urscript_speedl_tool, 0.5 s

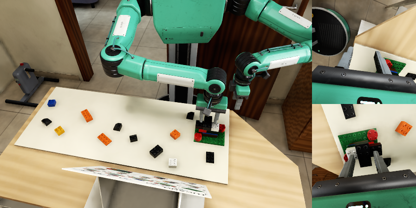R 176 764 613, -1 100 -1, -98 -1 21, 45. L 318 786 726, 0 100 -1, -8 -1 -100, 52. Base. Camera 877, -4 73 68, 100 5 0

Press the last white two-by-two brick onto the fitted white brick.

speedl(in_tool([0.001, 0.010, -0.025, 0.00, 0.00, 0.00]), a=5) # right
rq_move(135) # right
speedl(in_tool([-0.011, 0.012, -0.029, 0.00, 0.00, 0.00]), a=5) # left
rq_move(135) # left
set_base([0.000, 0.000, 0.000])
